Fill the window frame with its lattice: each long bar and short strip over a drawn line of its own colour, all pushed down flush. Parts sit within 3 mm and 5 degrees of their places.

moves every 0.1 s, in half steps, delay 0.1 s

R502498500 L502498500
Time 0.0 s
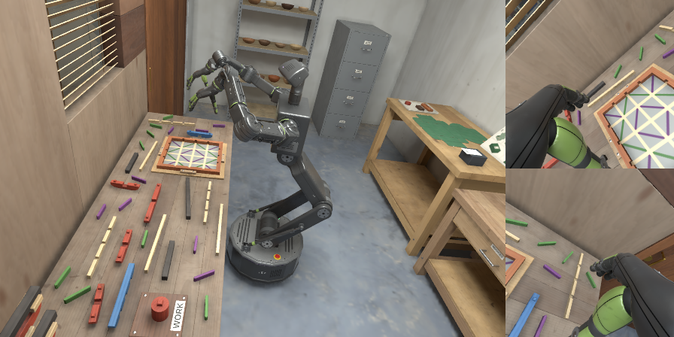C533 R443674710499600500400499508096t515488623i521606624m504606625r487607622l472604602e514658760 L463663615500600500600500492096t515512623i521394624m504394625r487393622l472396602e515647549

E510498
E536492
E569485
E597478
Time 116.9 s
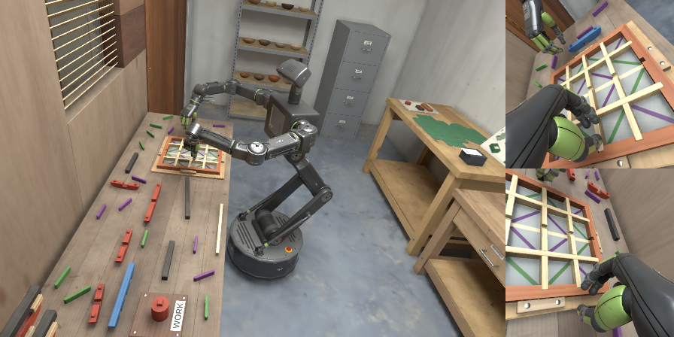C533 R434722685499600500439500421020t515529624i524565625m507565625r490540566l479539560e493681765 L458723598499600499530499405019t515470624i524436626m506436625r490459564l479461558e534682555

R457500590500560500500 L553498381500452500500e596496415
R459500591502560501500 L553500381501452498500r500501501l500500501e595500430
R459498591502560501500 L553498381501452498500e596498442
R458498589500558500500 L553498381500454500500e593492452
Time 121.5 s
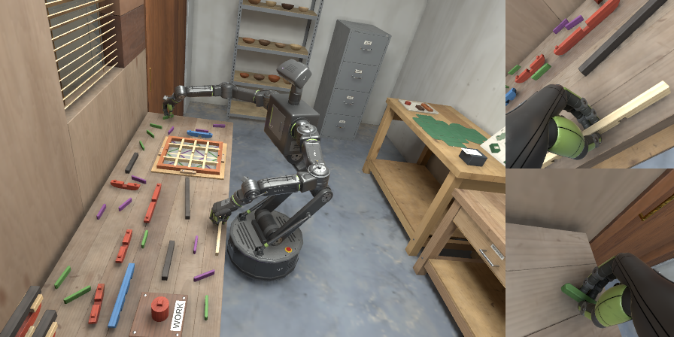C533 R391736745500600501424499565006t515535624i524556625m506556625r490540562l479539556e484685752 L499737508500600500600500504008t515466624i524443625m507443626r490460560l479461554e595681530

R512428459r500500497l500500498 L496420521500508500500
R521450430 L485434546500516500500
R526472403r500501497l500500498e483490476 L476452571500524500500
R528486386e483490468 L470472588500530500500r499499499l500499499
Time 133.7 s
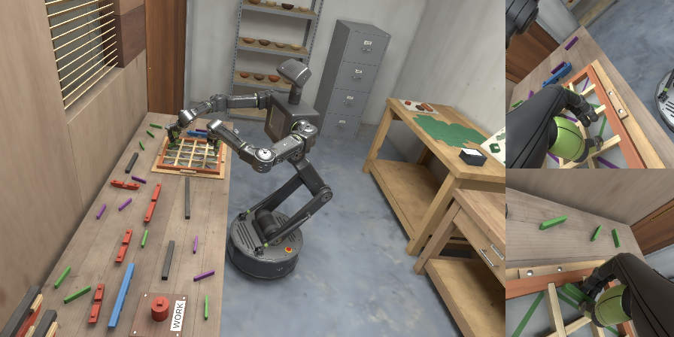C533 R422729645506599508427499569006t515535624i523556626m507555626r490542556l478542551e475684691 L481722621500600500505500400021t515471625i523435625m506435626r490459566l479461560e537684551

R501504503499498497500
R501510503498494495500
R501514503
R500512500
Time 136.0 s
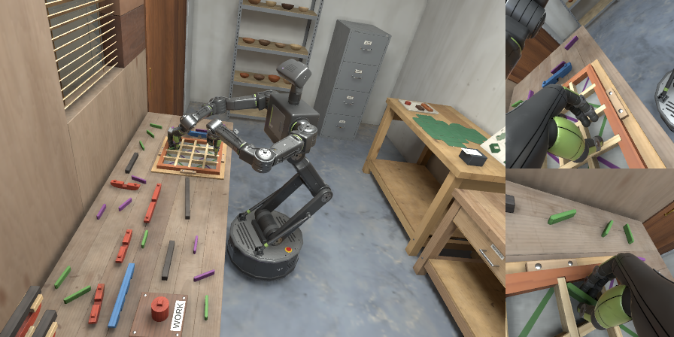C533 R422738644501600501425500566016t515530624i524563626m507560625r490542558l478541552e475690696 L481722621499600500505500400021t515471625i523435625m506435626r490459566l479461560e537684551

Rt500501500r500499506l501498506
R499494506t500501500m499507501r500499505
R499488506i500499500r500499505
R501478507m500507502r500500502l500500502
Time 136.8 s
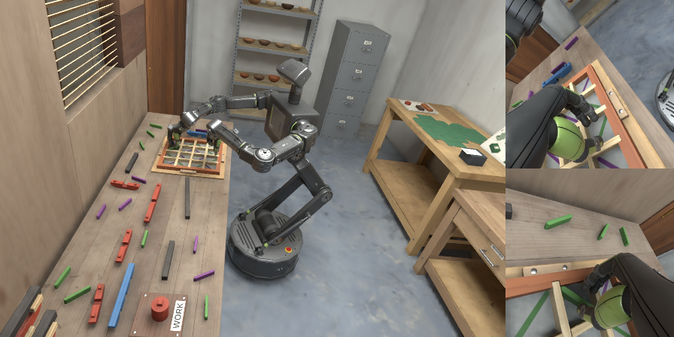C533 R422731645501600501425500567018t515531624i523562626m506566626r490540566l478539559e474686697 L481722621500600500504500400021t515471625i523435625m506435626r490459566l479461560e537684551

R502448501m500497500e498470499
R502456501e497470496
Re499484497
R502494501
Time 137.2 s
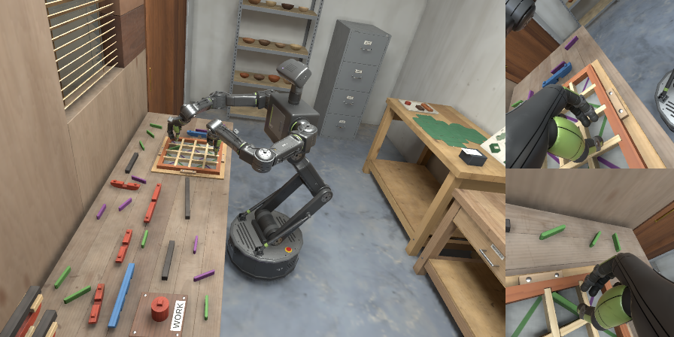C533 R422722645501600501425500566016t515531624i523562626m506563626r490540566l478539559e474681697 L481722621500600500505500400021t515471625i523435625m506435626r490459566l479461560e537684551

hold
hold
B501503501
B506512506
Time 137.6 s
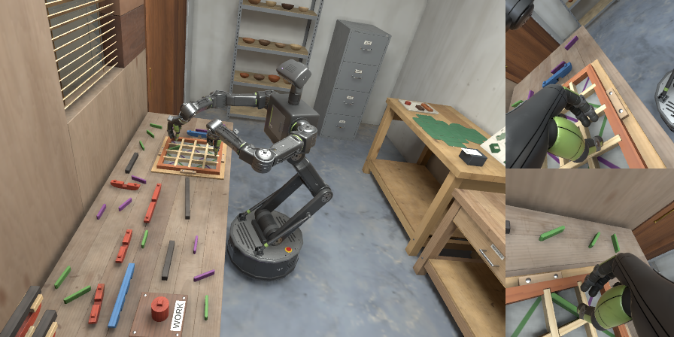C533 R422722645501600501425500567016t515531624i523562626m506563626r490540566l478539559e474681696 L481722621499600500505500400021t515471625i523435625m506435626r490459566l479461560e537684551

B512524513
R502498492500500500500 B517537519
B521546523
B524552527
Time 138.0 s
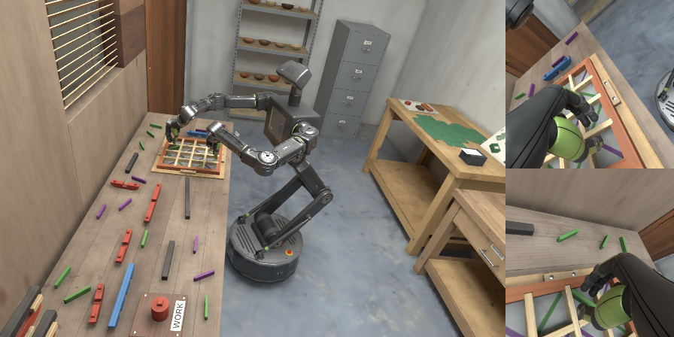C533 R422722626501600500423501563016t515531624i523562626m506563626r490540566l478539559e471681675 L482722604500600500509500400021t515471625i523435625m506435626r490459566l479461560e543684533

B526556529
B525555528
B523551526
R502498504 B520543523
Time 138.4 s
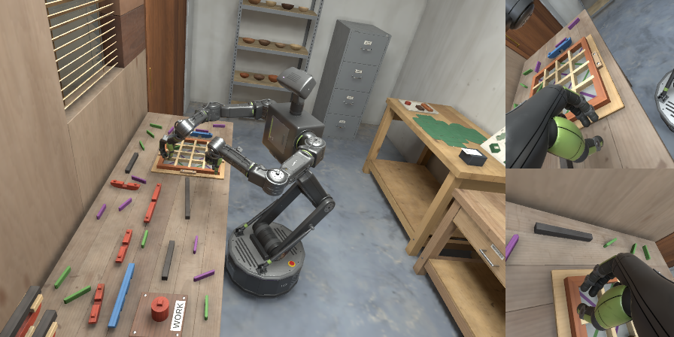C533 R425722585501600501417501556016t515531624i523562626m506563626r490540566l478539559e469681640 L487722569500600500517500401021t515471625i523435625m506435626r490459566l479461560e552684505

B516534518
B510522511
B504510505
hold
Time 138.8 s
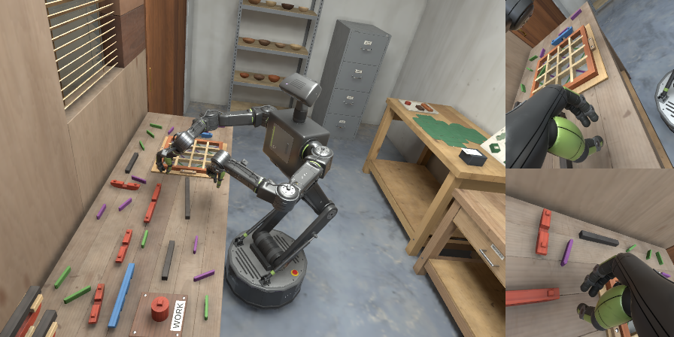C533 R428722563501600501415500553016t515531624i523562626m506563626r490540566l478539559e470681625 L491722550499600501522501402021t515471625i523435625m506435626r490459566l479461560e558684492

hold
hold
hold
hold
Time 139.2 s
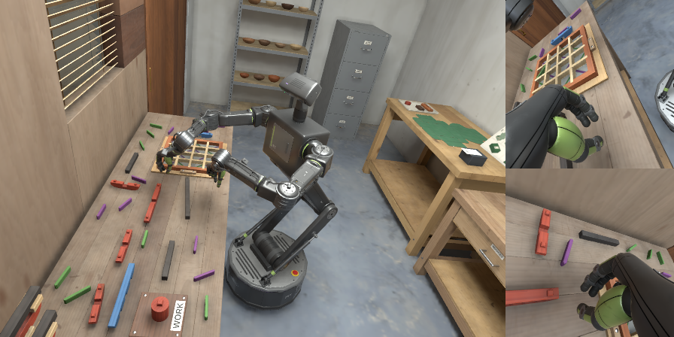C533 R428722565501600500415501553016t515531624i523562626m506563626r490540566l478539559e470681625 L490722552499600500522500402021t515471625i523435625m506435626r490459566l479461560e558684492

hold
hold
hold
hold
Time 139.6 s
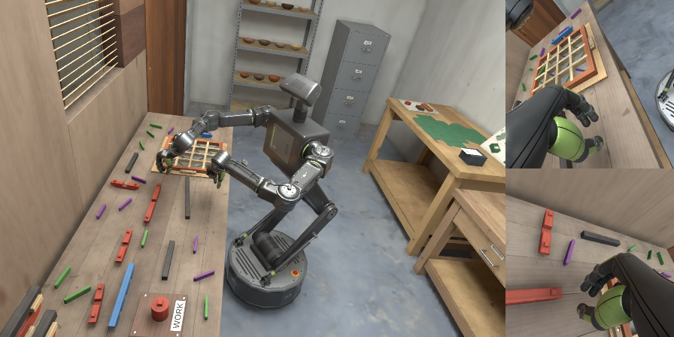C533 R428722564501600501415501552016t515531624i523562626m506563626r490540566l478539559e470681624 L491722551500600500522500402021t515471625i523435625m506435626r490459566l479461560e558684492

R482498534501490498500t500498500i500503500m501502500 L496498466500484500500
R460500568504478498500 L492500428500468500500
R446500593504470498500 L488500405500456500500
R440498600504466498500 L485500395500452500500
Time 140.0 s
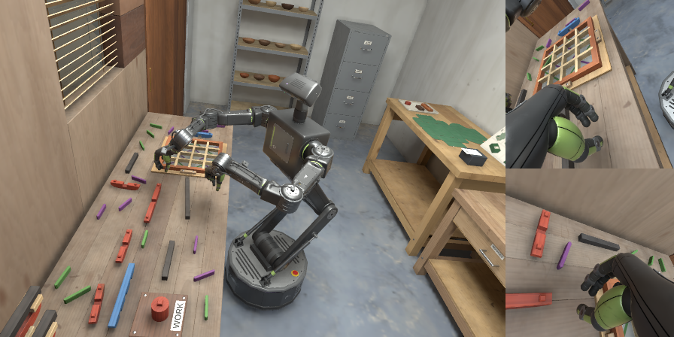C533 R422722573502600503410500543020t515529624i523565626m507564626r490540566l478539559e466681638 L489722541499600500537500407021t515471625i523435625m506435626r490459566l479461560e565684488

R438498606507466498500e491494604 L485500388500448500500e545492477
R441500603507466498500e498492597 L485500388500448500500e540488480
R439500602506466499500e503494591 L485500388498450499500
R437500605506464499500 L485500388498450499500
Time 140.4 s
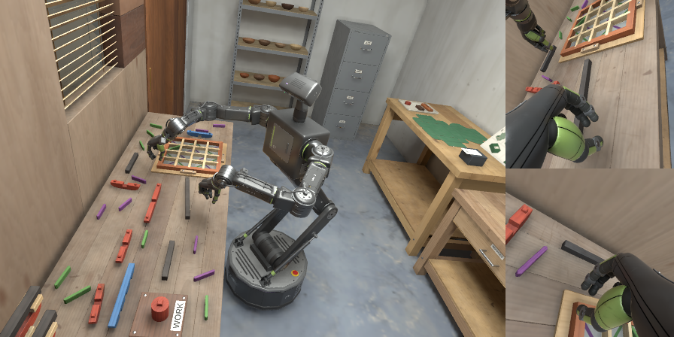C533 R407723599502600508401501516020t515529624i523565626m507564626r490540566l478539559e465680660 L485723513500600500572500431021t515471625i523435625m506435626r490459566l479461560e574682484

R440498605507464500500 L484498389499448502500
R440500605506466502500 L484500387499448502500
R442500602506466502500 L485500388500450500500
R440498605506466502500 L485500388500448500500
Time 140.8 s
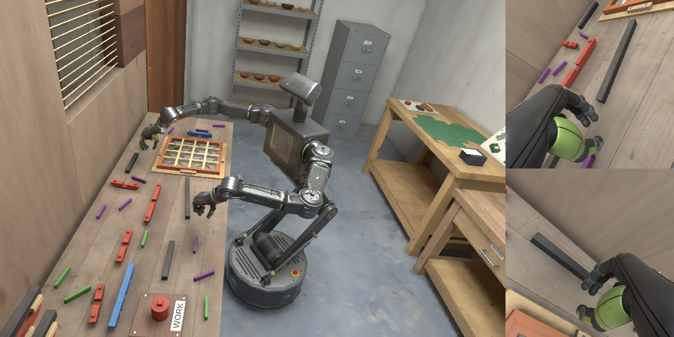C533 R395723618499599513400500493020t515529624i523565626m507564626r490540566l478539559e469681676 L482723492500600500591500459021t515471625i523435625m506435626r490459566l479461560e578681483

R438498604506464502500e512496537 L486502391498450499500
R440500605506464502500e508492526 L485504395497452500500
R443500600508466503500 L487508415497460500500e482494507
R447500595506468505500 L493514437500472500500e484498508
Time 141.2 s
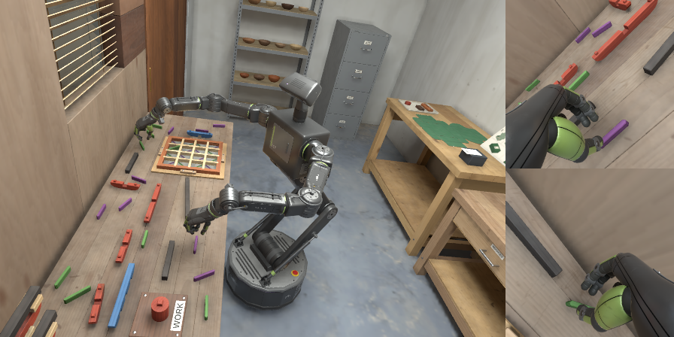C533 R381723641495599516406500467021t515529624i523565626m507564626r490540566l478539559e471680682 L479724468500600500600500495021t515471625i523435625m506435626r490459566l479461560e575681483

R457506575505474504500 L497508468499486502500e485498503
R468514558503480502500
R485508529503488502500
R497500510 L502496501500500500500
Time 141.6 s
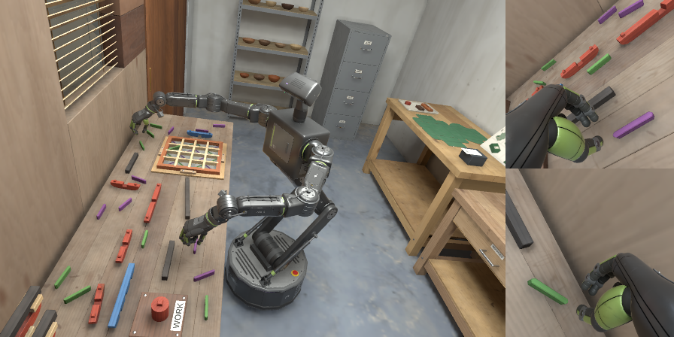C533 R372726656490598518413500452021t515529624i523565626m507564626r490540566l478539559e470680679 L478726462500600500600500504021t515471625i523435625m506435626r490459566l479461560e574680484

hold
hold
hold
hold
R504496498
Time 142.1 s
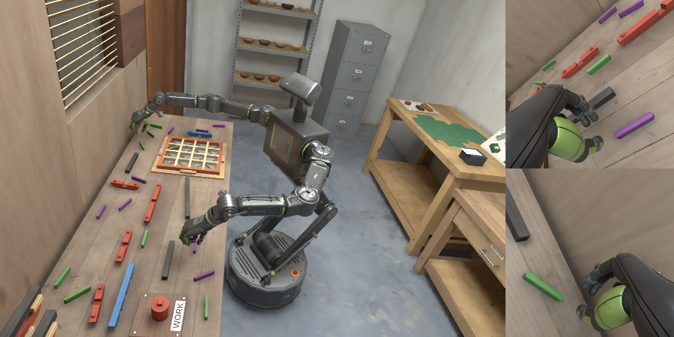C533 R371726656489598518413500451021t515529624i523565626m507564626r490540566l478539559e470680679 L478726462500600500600500504021t515471625i523435625m506435626r490459566l479461560e574680484

R505496496
hold
hold
hold
R514502478 L506502525
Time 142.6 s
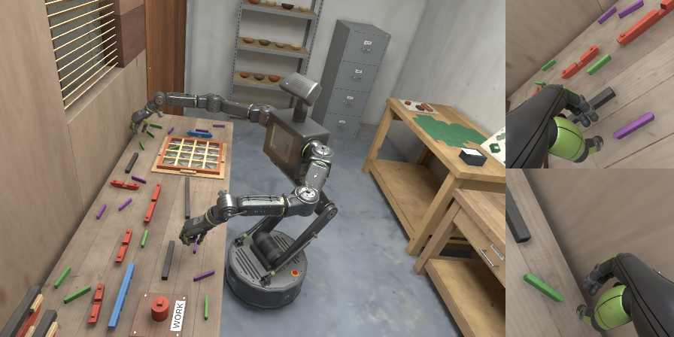C533 R372726656489598518413500451021t515529624i523565626m507564626r490540566l478539559e470680679 L478726462500600500600500504021t515471625i523435625m506435626r490459566l479461560e574680484

R527508458 L507508550500498500500
R530522455 L507524556
R525538464 L506538548500498500500
R515546477 L505546526
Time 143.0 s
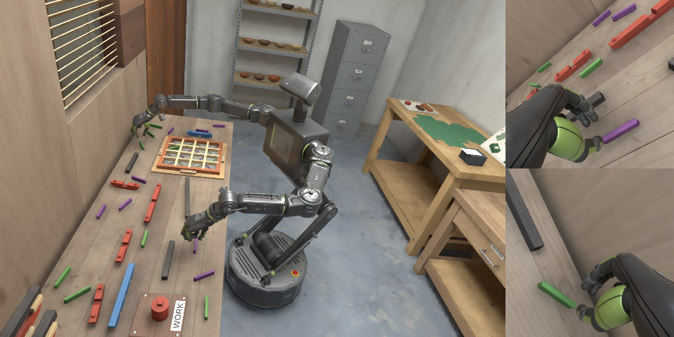C533 R376731648489598519413500451021t515529624i523565626m507564626r490540566l478539559e471683682 L479731473500600500600500505021t515471625i523435625m506435626r490459566l479461560e578682483

R509544489 L501546511
R504536498 L502540504
R503526500t500506500i500494500m500494500 L503530500t500493500i500505500m500506500
R503514500 L504516498
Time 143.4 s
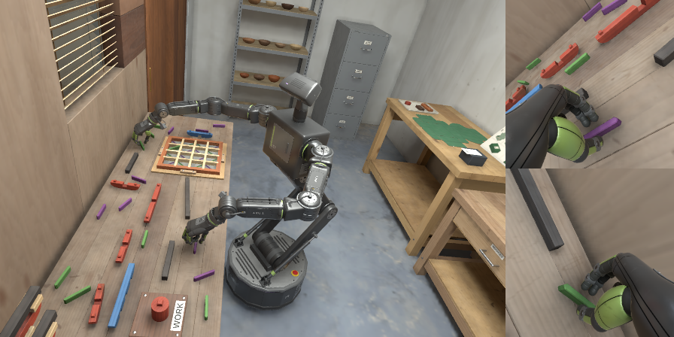C533 R377739646490598519413500451018t515530624i524564626m507563626r490540566l478539559e471686682 L479740474500600500600500505018t515470625i524436626m506436626r490459566l479461560e578686483

R503506500t500505500i500493500m499493500 L503506500t500493500i500506500m500506500
Rt500505500i500493500m500493500 Lt500494500i500506500m500506500
Rt500505500i500493499m500493499 Li500506500m500506500
Rt500501499i500497499m500498499 L503500500t500497499i500502500m500502499
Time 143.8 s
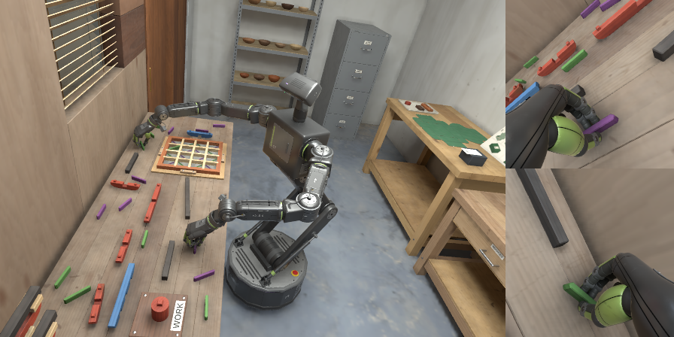C533 R377741646489598518413500451007t515534625i524557626m507556627r490540566l478539559e471687682 L479741474500600500600500505007t515464626i524442626m506442627r490459566l479461560e578686483

Rt501507498i499497499m499497498r500500499l500500499 Lt500491496i499502498m500503497r500500499l500500499
Rt501510497i499497499m499497498r500500497l501500497 Lt500489496i499503498m500503497r500500497l500500497
Lt500491497l501500497
Ri499496498m500495498r500500497l501501497 Lr500500497
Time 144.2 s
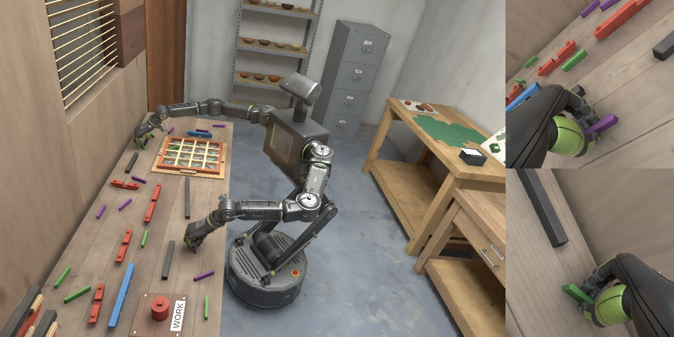C533 R377741646489598518413500451006t515535625i524556626m506556626r490540563l479539557e471687682 L479741474500600500600500505006t515463625i524442625m506442626r490459563l479461557e578686483

Rr500500497 L503500500r500500497l501499498
Rl500500498
Rr500500497l500500498 Lt501492498r500500497l500500498
Ll500500498
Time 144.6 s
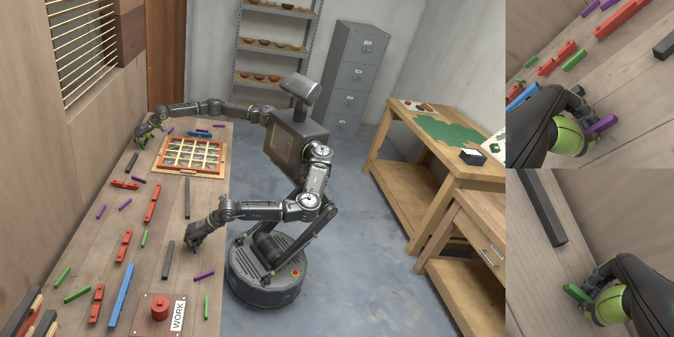C533 R377741646489598518413500451006t515535625i524556625m507556626r490540560l479540554e471687682 L479741474500600500600500505006t515463625i524442625m506442625r490459560l479460555e578686483

hold
R503496500r500501499l500501499 L503498500r500499498l500499498
R503494500 L503496500
R503480500 L503484500
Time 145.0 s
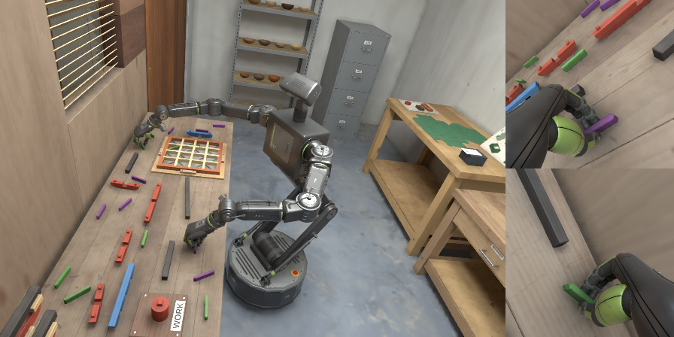C533 R377741646489598518413500451006t515535625i524556625m507556626r490541558l479541553e471687682 L479741474500600500600500505006t516463625i524442625m506442625r490459558l479460552e578686483

R503458500r499501499 L503466500
R504438495500498500500 L503448500e500472497
R508428486 L503436500
R515434464 L503434500
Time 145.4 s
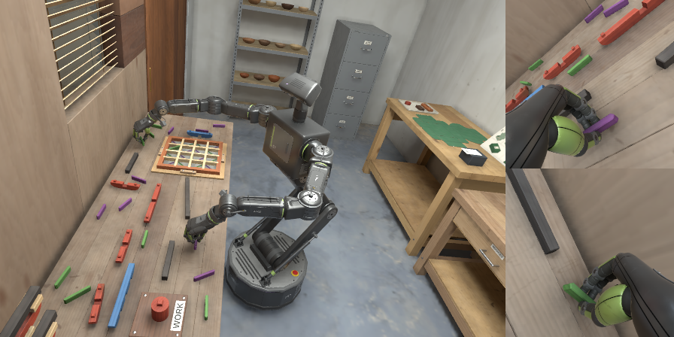C533 R378728644489598518413500450006t515535625i524556625m507556626r490542558l478541553e471683682 L479730474500600500600500505006t516463625i524442626m506442625r490459558l479459552e578682482

R524450435500498500500 L502438501
R528470421500496500500 L503456500
R529482424500496500500 L501478498
R521490446
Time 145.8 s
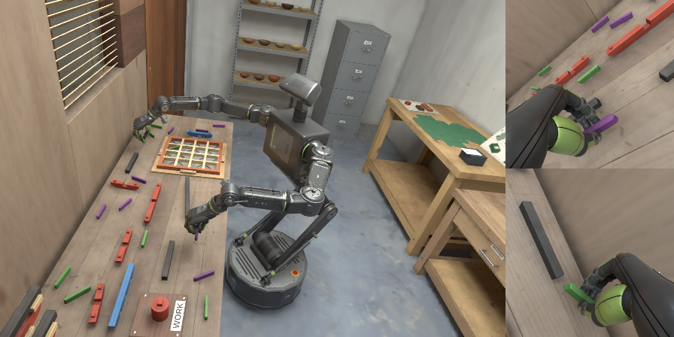C533 R382722630489598518414500448006t515535625i524556625m507556626r490542558l478541553e470681679 L479722474500600500600500505006t516463625i524442626m506442625r490459558l479459552e578678482

R511494476 L502498501
hold
R503498502
hold
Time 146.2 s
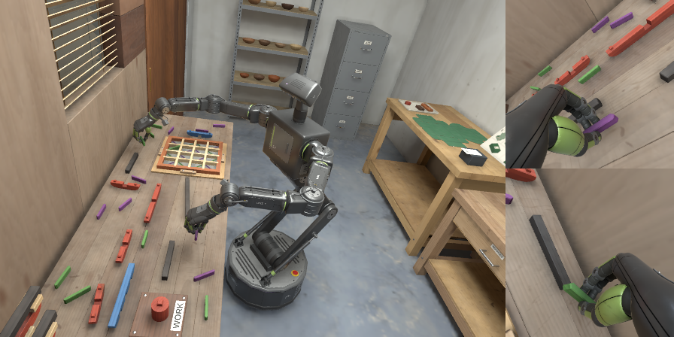C533 R384722627489598518415500448006t515535625i524556625m507556626r490542558l478541553e469681678 L479722474500600500600500505006t516463625i524442626m506442625r490459558l479459552e578678482

B500500497
B499498487
B499496472
B498494458
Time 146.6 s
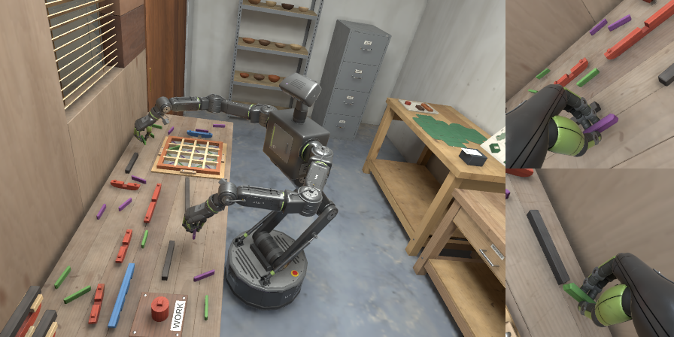C533 R385722639490598519412500453006t515535625i524556625m507556626r490542558l478541553e472681683 L471723480500600500600500500006t516463625i524442626m506442625r490459558l479459552e573678483

B497493447
B496491438
B496490430
B496490427
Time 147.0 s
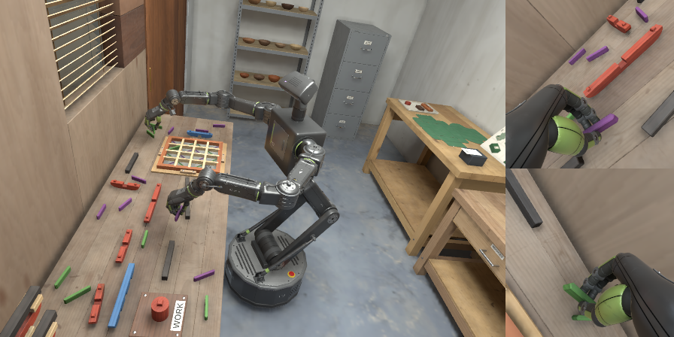C533 R394722681494598520404500471006t515535625i524556625m507556626r490542558l478541553e487681706 L448723509500600500598500480006t516463625i524442626m506442625r490459558l479459552e550678491

B496490427
B496491431
B496491436
B497492444
